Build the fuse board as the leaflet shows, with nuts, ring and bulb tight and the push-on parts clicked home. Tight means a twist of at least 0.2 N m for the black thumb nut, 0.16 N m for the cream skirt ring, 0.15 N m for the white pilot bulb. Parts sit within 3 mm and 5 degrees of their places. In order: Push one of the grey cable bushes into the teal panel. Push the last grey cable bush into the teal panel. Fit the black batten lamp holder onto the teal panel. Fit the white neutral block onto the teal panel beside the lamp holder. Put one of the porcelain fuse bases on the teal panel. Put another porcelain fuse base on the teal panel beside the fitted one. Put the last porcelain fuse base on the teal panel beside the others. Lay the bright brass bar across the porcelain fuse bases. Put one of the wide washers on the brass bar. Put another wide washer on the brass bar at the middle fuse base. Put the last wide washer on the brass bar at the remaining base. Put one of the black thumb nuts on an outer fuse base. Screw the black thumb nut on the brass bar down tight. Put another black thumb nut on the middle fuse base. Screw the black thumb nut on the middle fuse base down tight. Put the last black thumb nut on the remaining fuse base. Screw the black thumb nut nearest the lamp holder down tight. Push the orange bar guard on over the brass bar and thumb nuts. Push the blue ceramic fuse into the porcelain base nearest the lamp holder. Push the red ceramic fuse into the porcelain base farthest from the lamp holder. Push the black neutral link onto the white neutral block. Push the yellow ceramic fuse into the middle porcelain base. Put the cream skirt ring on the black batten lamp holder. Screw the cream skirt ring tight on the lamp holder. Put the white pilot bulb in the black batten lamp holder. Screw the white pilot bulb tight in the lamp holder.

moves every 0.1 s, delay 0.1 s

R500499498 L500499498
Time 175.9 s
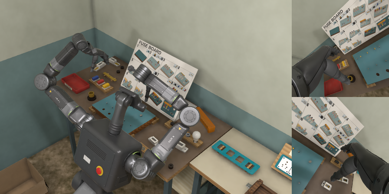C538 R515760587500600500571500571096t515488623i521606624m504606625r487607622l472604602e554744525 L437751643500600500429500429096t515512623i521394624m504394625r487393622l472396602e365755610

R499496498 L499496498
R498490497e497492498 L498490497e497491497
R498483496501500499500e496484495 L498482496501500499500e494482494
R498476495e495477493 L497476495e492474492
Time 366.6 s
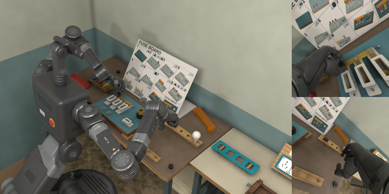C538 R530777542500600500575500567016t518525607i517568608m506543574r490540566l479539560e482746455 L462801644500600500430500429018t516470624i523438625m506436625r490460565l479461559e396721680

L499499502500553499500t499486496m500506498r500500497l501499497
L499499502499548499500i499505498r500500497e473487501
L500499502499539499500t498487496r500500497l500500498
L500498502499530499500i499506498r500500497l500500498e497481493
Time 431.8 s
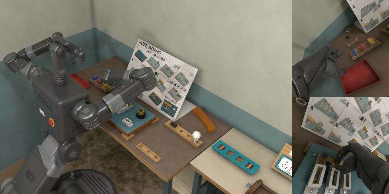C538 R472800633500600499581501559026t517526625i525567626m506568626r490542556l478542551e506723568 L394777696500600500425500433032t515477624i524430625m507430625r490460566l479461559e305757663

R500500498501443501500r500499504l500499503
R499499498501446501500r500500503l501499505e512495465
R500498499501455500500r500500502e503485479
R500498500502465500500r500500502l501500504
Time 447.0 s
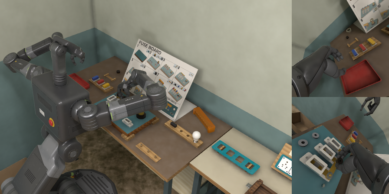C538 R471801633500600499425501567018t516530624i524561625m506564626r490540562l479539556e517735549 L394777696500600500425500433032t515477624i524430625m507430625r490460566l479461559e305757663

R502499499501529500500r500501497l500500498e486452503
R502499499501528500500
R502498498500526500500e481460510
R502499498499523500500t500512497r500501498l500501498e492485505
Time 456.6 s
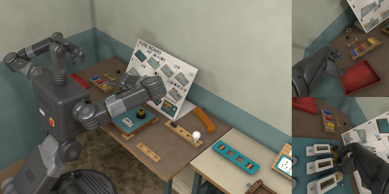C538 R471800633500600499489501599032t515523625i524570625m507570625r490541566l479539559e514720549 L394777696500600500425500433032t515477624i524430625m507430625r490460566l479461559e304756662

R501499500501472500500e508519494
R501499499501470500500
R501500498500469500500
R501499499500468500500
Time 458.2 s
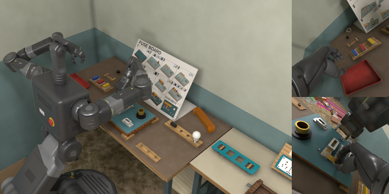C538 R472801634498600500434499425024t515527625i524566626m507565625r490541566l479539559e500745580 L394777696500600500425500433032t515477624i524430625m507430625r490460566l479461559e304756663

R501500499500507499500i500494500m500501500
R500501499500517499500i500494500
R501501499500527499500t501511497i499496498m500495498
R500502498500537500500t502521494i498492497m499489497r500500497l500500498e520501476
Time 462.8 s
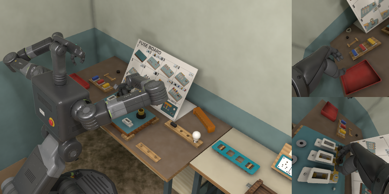C538 R471802633500600500454500589033t514524624i523571625m506572625r490542559l478540554e516726547 L394777696500600500425500433032t515477624i524430625m507430625r490460566l479461559e304756663

R500485498i500498500m500498500r500500504 L512502505
R503476495500502500500r500500502l500500502 L522506511
R508473488500505500500r500500502 L533509517
R515475478500509500500r500500502e501481470 L541511521
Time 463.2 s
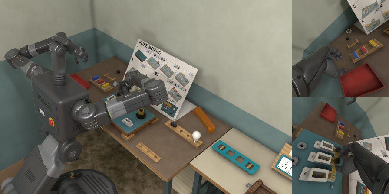C538 R472795632500600500455500589031t515524624i523570625m506570625r490541564l478540558e516724545 L400779699500600500425500433035t515478624i524428625m507428625r490460566l479461559e307752666

R522481467500513500500l501500501e502482457 L544512522
R528485458500517500500r500499501e501485447 L545513523
R530489453500519500500e499492443 L546513523
R530491452500519500500l500499501e497500441 L546512523501499499500
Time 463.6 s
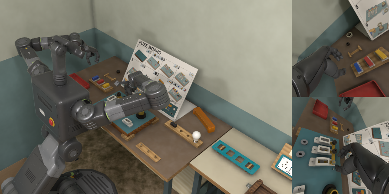C538 R481788618500600501474499597031t515524624i523569625m506570625r490540566l479540559e516717528 L418784709499600500425499434035t515478624i524428625m507428625r490460566l479461559e320739677

R531493452499520500500e495507440 L545513524
R531493453499520500500e492512439 L545513524
R531492453499520500500e490524439 L545513524
R531492452499519500500e486530440 L545514524
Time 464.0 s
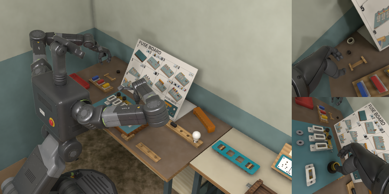C538 R494785599500600501502499600031t515524624i523569625m506570625r490540566l478539560e514720503 L437790719500600500426500433035t515478624i524428625m507428625r490460566l479461559e340730685

R531493452499519500500e481529445 L543517523
R531493453499519500500e478530450 L536522519
R530492453499520500500e475532454 L525526514
R531491453499520499500 L514525509500499499500
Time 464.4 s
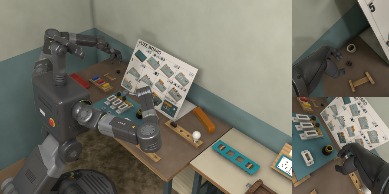C538 R505783582499600501526499596031t515524624i523569625m506570625r490540566l478539560e506732479 L452797727499600500426499433035t515478624i524428625m507428625r490460566l479461559e361730689

R531492452499520499500 L505521504
R531492452499519500500 L501514501
R531492452499520500500 L499506500501500500500
R530492454499519500500
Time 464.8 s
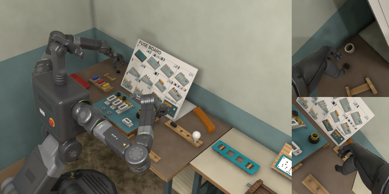C538 R517780563499600501552499585031t515524624i523569625m506570625r490540566l478539560e495747465 L456806729500600499426500433035t515478624i524428625m507428625r490460566l479461559e367734689

R527493459499517500500e482523489
R522494466498514500500e488518493
R516495476499510499500 Le502498500
R510497486499506499500
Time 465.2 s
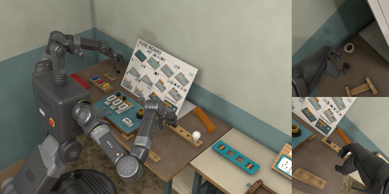C538 R529777544499600501573500569031t515524624i523569625m506570625r490540566l478539560e487758459 L456807729500600500426500433035t515478624i524428625m507428625r490460566l479461559e367734689

R504498494
hold
hold
hold
hold
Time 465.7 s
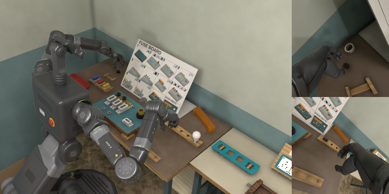C538 R531777542500600500575500566031t515524624i523569625m506570625r490540566l478539560e485759458 L456807729500600500426500433035t515478624i524428625m507428625r490460566l479461559e367734689

hold
R499499501 L499498499
hold
L498499499
hold
L499499500
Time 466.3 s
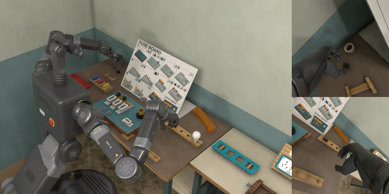C538 R531777542500600500575500566031t515524624i523569625m506570625r490540566l478539560e485758459 L456807728500600500426500433035t515478624i524428625m507428625r490460566l479461559e367733689

hold
L499503499
L498511498
L497518497
L498518498
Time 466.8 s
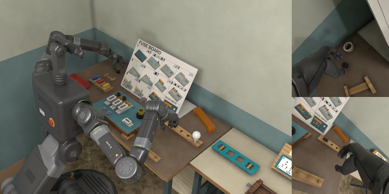C538 R531777542500600500575500566031t515524624i523569625m506570625r490540566l478539560e485758459 L456810728500600500426500433035t515478624i524428625m507428625r490460566l479461559e367734689

L499513500t500496500i500505500m500504500
L499506500500501499500
Lt500496500i500505500m500504500
Lt500497500i500505500m500504500
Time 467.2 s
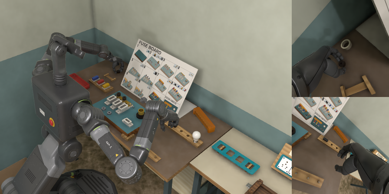C538 R531777542500600500575500566031t515524624i523569625m506570625r490540566l478539560e485758459 L455814728500600500426500433028t515474624i524432625m507431625r490460566l479461559e367737690

L500499500500499500500t500497500i500505500m500504500
Lt500497500i500505500m500504500
R499499500 Lt500497500i500506500m500504500
Lt500501500i499501500m499500500
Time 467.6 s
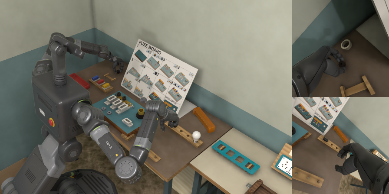C538 R531777542500600500575500566031t515524624i523569625m506570625r490540566l478539560e485758459 L456814728500600500426500433021t515472624i524438626m507436625r490460566l479461559e367737690

Lt500495499i499502499m499502499r500500499
Lt501489497i499504498m500504498r500500497l500500498
Lt501485496i499506498m500506498l501500497
Li499506498r500500497
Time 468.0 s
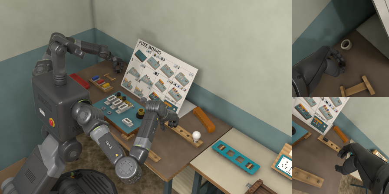C538 R531777542500600500575500566031t515524624i523569625m506570625r490540566l478539560e485758459 L456814728500600500426500433018t515471624i524439625m506436625r490460564l478461558e367737690

L499499500i499507498m500507498r500500497l501499498
L499498500r500500497l500500498
L499489499r500500497l500500498
L498477498r500500497l500500498e495488499
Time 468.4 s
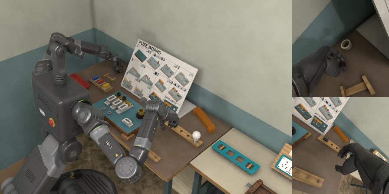C538 R531777542500600500575500566031t515524624i523569625m506570625r490540566l478539560e485758459 L456814728500600500426500433017t515470624i524439625m507437625r490460561l479460555e367737690

L493467495e488483498
L488464490r500499498l500499498e480483497
L479468482e471488497
L471477473e462496495
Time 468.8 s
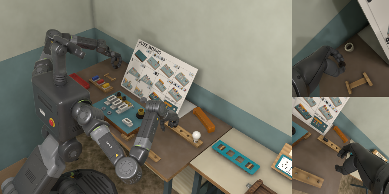C538 R531777542500600500575500566031t515524624i523569625m506570625r490540566l478539560e485759459 L453803726500600500426501433017t515470624i524439625m507437625r491460558l479460553e362731689

L468487465499499500500t502487496m499507497r499499499l500499499e459505495
L471493458499498500500
L482496452500495501500
L496495447500492501500r500499499l500500499
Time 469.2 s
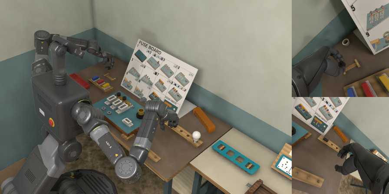C538 R530777542500600500575500566031t515524624i523569625m506570625r490540566l478539560e485758459 L440796710501600500428501431017t515470624i524439625m506437625r490459557l478458552e346732687

L511494447499489501500
L521494447499488501500e538484505
R500499500 L526494448499487501500
L528493450500487500500
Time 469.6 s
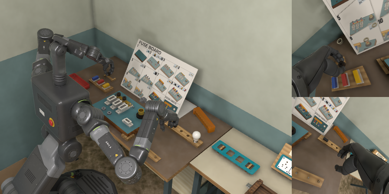C538 R530777542500600500575500566031t515524624i523569625m506570625r490540566l478539560e485759459 L445794688500600500439500421017t515470624i524439625m506437625r490458556l478458551e352729687

L529493450500487500500
L528493450500487500500e566484491
L528492450499487500500e566484485
L528492451499487500500e564486480
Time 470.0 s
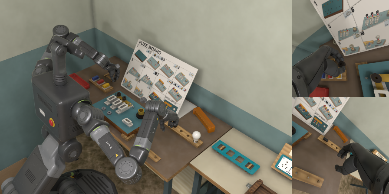C538 R530777542500600500575500566031t515524624i523569625m506570625r490540566l478539560e485759459 L455792670500600500453501412017t515470624i524439625m506437625r490458556l478458551e376723686

L528493451499487500500e564487473
L527493452500488500500e560487468
L527492452500488500500e555491466
L526492452500487501500e553496462
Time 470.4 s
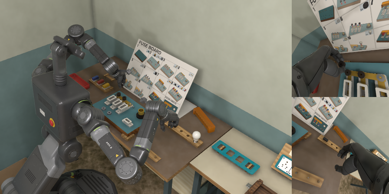C538 R531777542500600500575500566031t515524624i523569625m506570625r490540566l478539560e485759459 L468788647500600500472500404017t515470624i524439625m506437625r490458556l478458551e402717675

L526496452499487500500e549501461
L525502455499489500500
L519510466500492500500e536516471
L511517478500494500500e524526484
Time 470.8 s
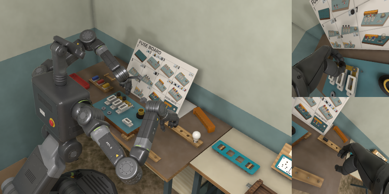C538 R531777542500600500575500566031t515524624i523569625m506570625r490540566l478539560e486758459 L479788628500600500489500401017t515470624i524439625m506437625r490458556l478458551e422717659

L505520491e514530496
L501518498e507528502
L499512500e504520502
L499504500
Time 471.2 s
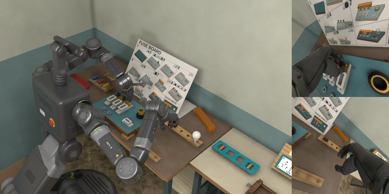C538 R530777542500600500575500566031t515524624i523569625m506570625r490540566l478539560e486758459 L481796624500600500493500400017t515470624i524439625m506437625r490458556l478458551e429728656

hold
hold
L499499501
hold
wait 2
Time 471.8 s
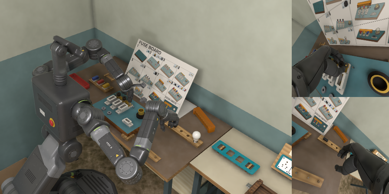C538 R531777542500600500575500566031t515524624i523569625m506570625r490540566l478539560e485758459 L481796624500600500493500400017t515470624i524439625m506437625r490458556l478458551e429730657

hold
L499500500
L500502501
L501503501
L501504501e502508500
L500504501e502509500
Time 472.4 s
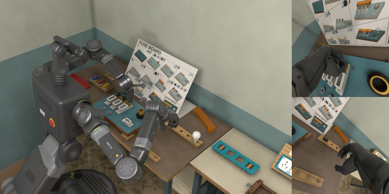C538 R531777542500600500575500566031t515524624i523569625m506570625r490540566l478539560e485758459 L481797624500600500493500400017t515470624i524439625m506437625r490458556l478458551e429730656

L499505501e501509501
L499503501
L499504500
L499503500
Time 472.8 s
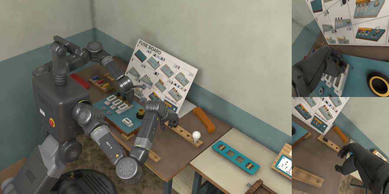C538 R531777542500600500575500566031t515524624i523569625m506570625r490540566l478539560e486758459 L481799624500600500493500400017t515470624i524439625m506437625r490458556l478458551e430734657

hold
hold
L499500501500516500500
L499500501500534500500
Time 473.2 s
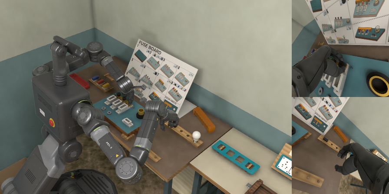C538 R531777542500600500575500566031t515524624i523569625m506570625r490540566l478539560e486758459 L481800624500600500493500400017t515470624i524440625m506437625r490458556l478458551e430734657

L499500501500548500500t500487497m500506498r500499500e475487525
L499500501500556499500
L499500501500559499500e461492533
L499500501500560500500
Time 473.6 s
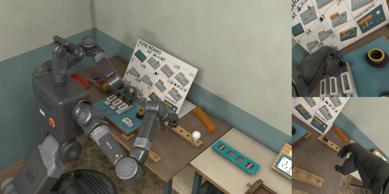C538 R530777542500600501575500566031t515524624i523569625m506570625r490540566l478539560e485758459 L481800624500600500429500429017t516471624i524440625m506438624r490457556l478458551e421730666

L499500501500558500500e460498527
L499500501500555500500
L499500501499547499500e475491512
L500500502499539499500
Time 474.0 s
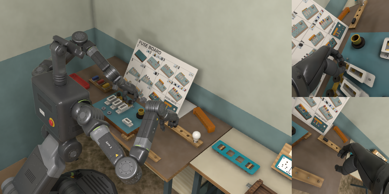C538 R530777542500600500575500566031t515524624i523569625m506570625r490540566l478539560e485758459 L481800623499600501400499501017t516471624i524440625m506438625r490457556l478458551e405729678

L500500502499534499500
L500500502500533499500
L501499502500532499500e498518505
L501500502499532500500e499533507
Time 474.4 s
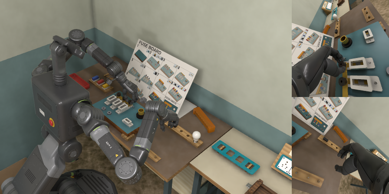C538 R530777542500600500575500566031t515524624i523569625m506570625r490540566l478539560e485758459 L481800623500600501412500548017t516471624i524440625m506438625r490457556l478458551e400726680

L501500502499531500500t498486496i499504499m500504499
L501500502499534500500
L501500502500540500500
L501500501500547500500
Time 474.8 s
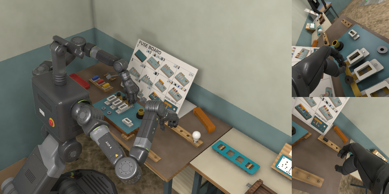C538 R530777542500600500575500566031t515524624i523569625m506570625r490540566l478539560e485758459 L481800624500600501444499583017t516471624i524439625m506438625r490457556l478458551e401739681

L501500501500553500500e536520479
L501500501499558500500
L501500501499560500500e546506465
L501500500500560500500
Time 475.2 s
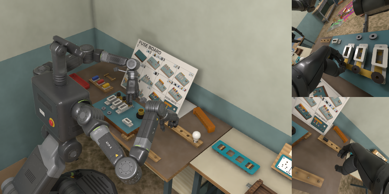C538 R530777542500600500575500566031t515524624i523569625m506570625r490540566l478539560e485759459 L481800624500600500516499599017t517470624i524439626m506438625r490457556l478458551e414748674

L501500500500555500500
L501500500500547500500t497489497m500505498e532496465
L501500499500530500500t499496499i500503499m500502499
L500500499500512500500t500501500i500499500m500501500
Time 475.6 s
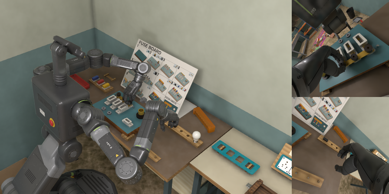C538 R531777542500600500575500566031t515524624i523569625m506570625r490540566l478539560e485759459 L481800624501600500577500564017t517470624i524438626m506437625r490457556l478458551e429748660

L501498499500489500500t500501500m500499500
L501496500500470500500t499502500i499498500m500498500
L500496501500455500500t499502500i500498500m500498500e474500529
L499497501500445500500t499505500i499497500m500496500e462498537
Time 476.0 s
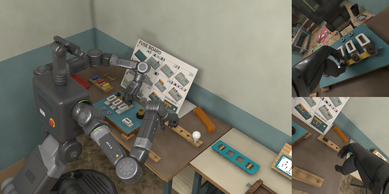C538 R531777542500600500575500566031t515524624i523569625m506570625r490540566l478539560e486759459 L481800624500600500567500574022t517472624i525435626m506435626r490457556l478458551e428748661

L499498501500441500500t499504500i499495499m500496500r500500503l500501501
L498499501499441500500r500501504l501502505e456495534
L498498500499443499500t499501500i500498500r500502507l501501504
L498498499499447499500r500501504l501502504e466477520
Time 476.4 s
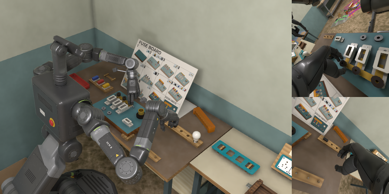C538 R531777542500600500575500566031t515524624i523569625m506570625r490540566l478539560e485758459 L481800624499600501483499599031t516476624i524430625m506431625r490458559l478460554e412747675

L498498499499453499500r500500503l500501505e474466512
L498499500499460499500r500500502
L499499500499466499500r500500502l500500502
L499499500499468500500
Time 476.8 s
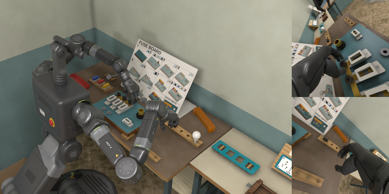C538 R531777542500600500575500566031t515524624i523569625m506570625r490540566l478539560e485759459 L481799624500600500428500569031t515476624i524430626m506431625r490459564l478461559e401735681

L498499500500469500500r500501501l501500500e502474493
L498499499500469501500e503494497
L499499499500468500500r500501501e504518502
L500499501500467499500e505525503
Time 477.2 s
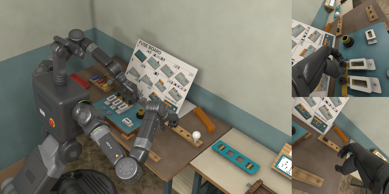C538 R531777542500600500575500566031t515524624i523569625m506570625r490540566l478539560e485759459 L481799624499600500405499532031t515476624i524430626m506431625r490460565l479461559e400726680

L500500501500461499500
L500499500500453500500
L500499499500447500500
L500499500500443500500e543500471
